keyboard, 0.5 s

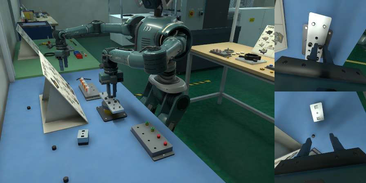R -478 450 1357, 0 100 -1, 9 1 100, 58. L -125 472 986, -1 100 0, 91 0 41, 17. Base. Camera 556, 0 42 91, 100 -1 0

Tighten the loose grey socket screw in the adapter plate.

L> q58
